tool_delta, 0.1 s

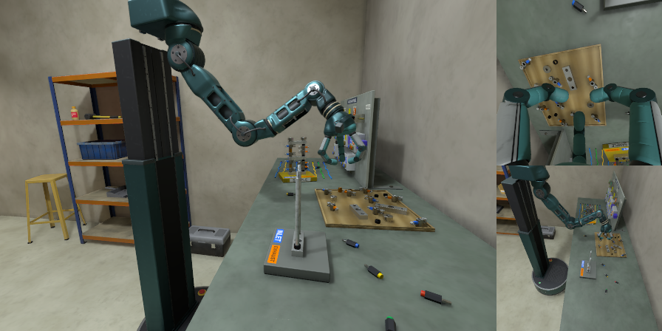R 294 157 730, 13 99 -4, -63 11 77, 37, tips 0 -27 137, 23 13 136, -23 13 136. Base. Camera 342, -1 20 98, 100 3 0

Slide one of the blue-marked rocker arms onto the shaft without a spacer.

R456535524496501490501t500500500i500500500m500500500 B500500500
